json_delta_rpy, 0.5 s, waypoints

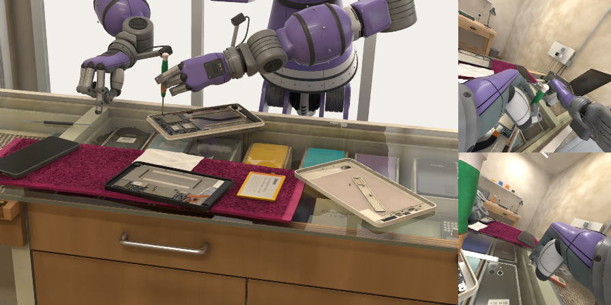R 649 -342 35, 57 -2 -82, 78 -31 55, 0, tips 21 44 80, 18 46 124, 6 43 74, -10 40 66. L 578 -231 81, -22 -88 -43, -96 28 -8, 2, tips 18 -34 106, 18 -58 108, 6 -44 65, -10 -42 58. Camera 1964 187 538, -90 -18 -39, -20 98 2

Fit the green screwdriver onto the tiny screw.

{"right": {"position": {"x": -0.1, "y": -0.1, "z": 0.1}, "thumb": {"thumb_x": 0.3, "thumb_y": -0.3, "thumb_z": 0.6}, "index": {"index_x": -0.2, "index_y": 1.1, "index_z": 0.8}, "middle": {"middle_x": -0.1, "middle_y": -0.1, "middle_z": 0.5}, "ring": {"ring_x": -0.1, "ring_y": 0.1, "ring_z": 0.2}}, "left": {"position": {"x": -1.1, "y": 0.9, "z": -2.6}, "grip": 0.00, "thumb": {"thumb_x": -0.3, "thumb_y": -3.4, "thumb_z": -1.6}, "index": {"index_x": 0.6, "index_y": 3.8, "index_z": -1.6}, "middle": {"middle_x": 0.0, "middle_y": 0.0, "middle_z": -0.7}, "ring": {"ring_x": 0.0, "ring_y": 0.0, "ring_z": -0.4}}}
